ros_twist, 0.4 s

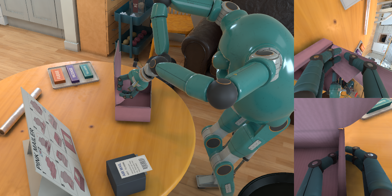R 569 -105 29, 74 -5 -67, -10 -99 -3, 4, tips 0 -10 143, 12 11 144, -12 11 144. L 602 120 172, 58 -37 -73, 60 -40 69, 5, tips 0 11 144, 12 -11 146, -12 -12 147. Base. Camera 640 1226 970, -10 -79 -60, -99 10 4

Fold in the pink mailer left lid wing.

right_twist: {linear: {x: 0.000, y: 0.000, z: 0.002}, angular: {x: 0.00, y: 0.00, z: 0.00}}
right_gripper: {position: 0.000}
right_thumb: {thumb_x: 0.000, thumb_y: 0.000, thumb_z: 0.000}
right_index: {index_x: 0.000, index_y: 0.000, index_z: 0.000}
right_middle: {middle_x: 0.000, middle_y: 0.000, middle_z: 0.000}
left_twist: {linear: {x: 0.043, y: -0.096, z: -0.014}, angular: {x: -0.20, y: -0.32, z: 0.03}}
left_gripper: {position: 0.007}
left_thumb: {thumb_x: 0.000, thumb_y: 0.000, thumb_z: 0.002}
left_index: {index_x: 0.000, index_y: 0.000, index_z: 0.000}
left_middle: {middle_x: 0.000, middle_y: 0.000, middle_z: 0.000}
cmd_vel: {linear: {x: 0.000, y: 0.000}, angular: {z: 0.000}}
